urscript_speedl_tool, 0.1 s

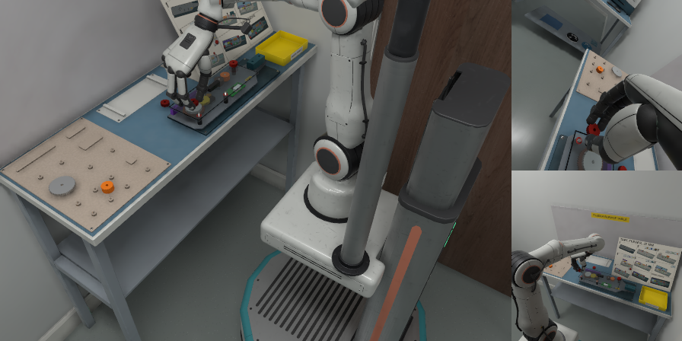R -171 765 1050, 0 100 1, -72 1 -70, 15, tips 21 49 176, 34 85 177, 8 86 177, -14 61 80, -31 59 73. Base. Camera 872, 0 70 71, 100 0 0

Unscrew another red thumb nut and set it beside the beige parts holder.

speedl(in_tool([-0.014, 0.082, 0.009, 0.00, -0.09, 0.96]), a=5)
rq_move(254)
set_thumb([0.000, 0.000, 0.000])
set_index([0.000, 0.000, 0.000])
set_middle([0.000, 0.000, 0.000])
set_ring([0.000, 0.000, 0.000])
set_little([0.000, 0.000, 0.000])
set_base([0.000, 0.000, 0.00])
